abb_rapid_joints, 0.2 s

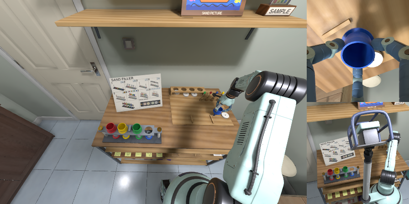R joints 31 53 73 3 51 28, 531 -318 105, 0 0 -100, 49 -87 0, 47, tips 0 -31 146, 27 15 146, -27 15 146. Torso joints 320. Base. Head 0 50. Camera 45 210 768, 64 0 -77, 0 -100 0
MoveAbsJ [30.8,52.8,72.8,2.9,51.0,28.4], vmax, fine, tool0;
g_MoveTo 46.8;
Set_thumb [0.0,-31.5,146.3];
Set_index [27.5,15.4,146.4];
Set_middle [-27.3,15.3,146.4];
Set_torso [320.4];
Set_base [0.0,0.0,0.0];
Set_head [0.0,49.9];

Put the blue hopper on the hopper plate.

g_MoveTo 31.8;
Set_thumb [0.0,-24.7,144.4];
Set_index [18.5,10.7,143.4];
Set_middle [-18.5,10.4,143.5];
Set_head [-0.2,49.9];
